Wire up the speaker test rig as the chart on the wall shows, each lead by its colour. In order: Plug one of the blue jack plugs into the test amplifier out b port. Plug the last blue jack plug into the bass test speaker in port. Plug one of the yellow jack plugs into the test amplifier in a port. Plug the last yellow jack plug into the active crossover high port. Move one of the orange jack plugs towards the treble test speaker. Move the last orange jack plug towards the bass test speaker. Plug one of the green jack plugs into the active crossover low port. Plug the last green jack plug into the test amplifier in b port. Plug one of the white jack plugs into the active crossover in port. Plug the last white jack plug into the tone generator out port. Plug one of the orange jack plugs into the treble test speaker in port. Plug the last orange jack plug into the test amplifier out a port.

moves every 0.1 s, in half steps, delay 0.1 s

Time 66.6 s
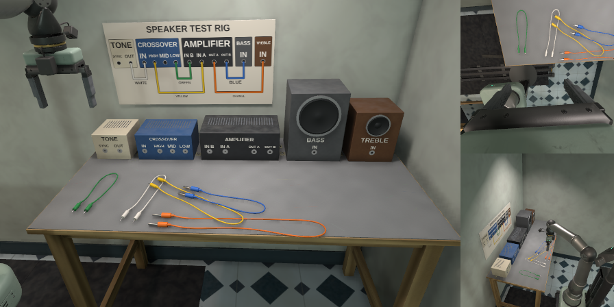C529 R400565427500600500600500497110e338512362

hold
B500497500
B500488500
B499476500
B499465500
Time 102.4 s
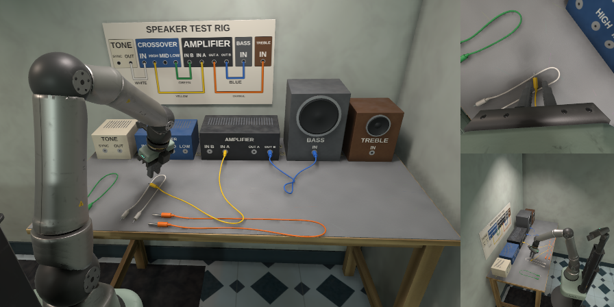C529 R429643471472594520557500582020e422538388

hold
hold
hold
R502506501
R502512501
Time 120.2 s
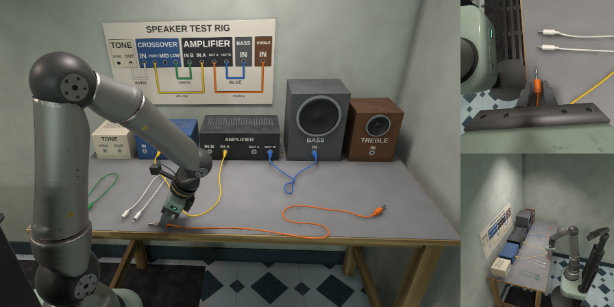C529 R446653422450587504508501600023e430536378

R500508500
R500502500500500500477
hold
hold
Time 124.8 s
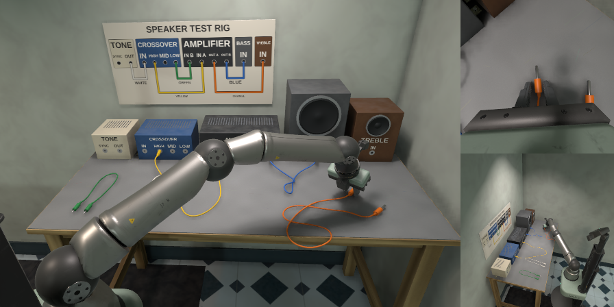C529 R592654456534587536573500431026e486593410

R488474490500498500500
R478466486500496500500
R460468489500486500500e467450503
R438480493499472502500
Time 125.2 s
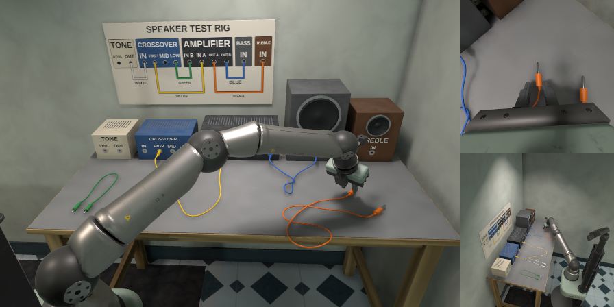C529 R587647454533586538576500435026e481584410

R411490498496458502500
R388496500497446501500
R373500502497438501500
R365500499496432502500e454438480
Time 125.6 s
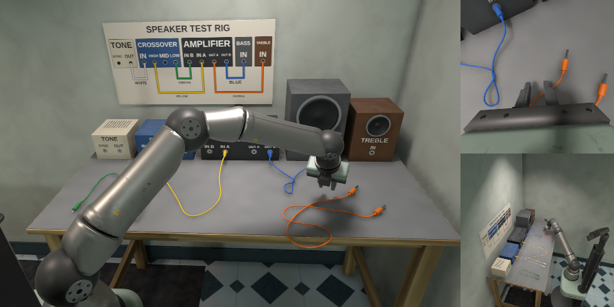C529 R564646453516587546595499468026e470568406

R361500499496430502500e454446483
R359502498496430502500
R360500496494430501500
R361500494494430501500
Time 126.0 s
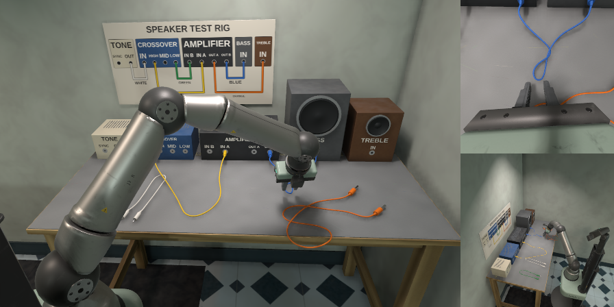C529 R533646453491589545598499520026e460557401

R364500494496430500500
R364500494496430500500
R363500491496430500500
R365500492497430501494e452472490
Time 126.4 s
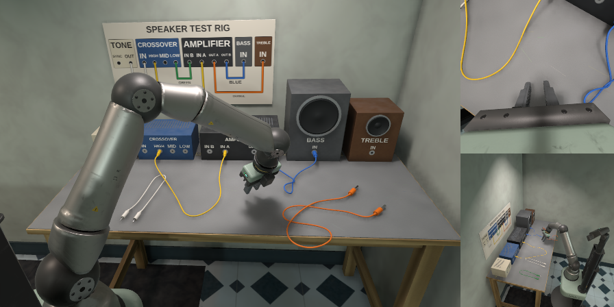C529 R503646451471590533574499567026e450549397

R366500490496430500500e449476491
R366502490497430498500e449476487
R366500490498430499500
R371498491498430499500
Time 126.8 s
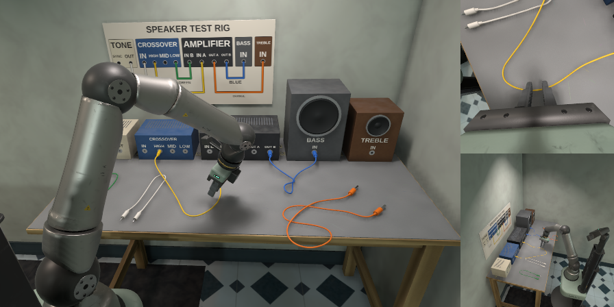C529 R474646449460591513530499595020e438543393

R371498491498430496500
R371496491499432497500
R372496489499432497500
R373496490499432497500
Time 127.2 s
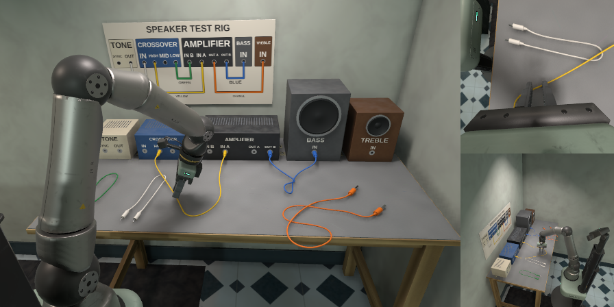C529 R445646446462592491478500598020e428539389

R374496493501432498500
R376496494501432498500
R377494492501432498500
R374494493501432498500
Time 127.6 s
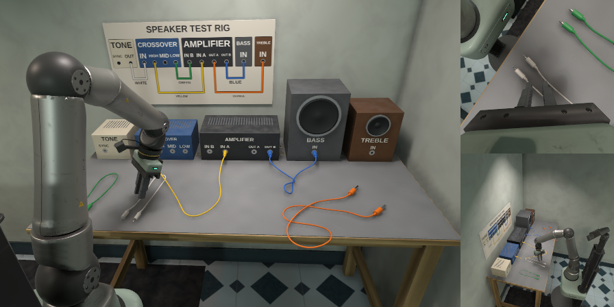C529 R417645444473593475432500573020e420537387

R377496495503432499500
R382496496503434499500
R396496495503442499500
R414498497503454499500
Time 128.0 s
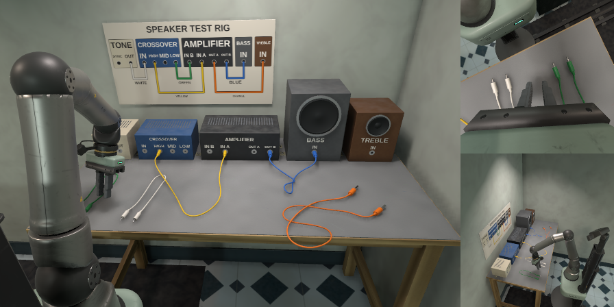C529 R392644443489594467405500532020e413538389

R441498500502468501500
R465498499500480500500
R484500499500492500500
hold
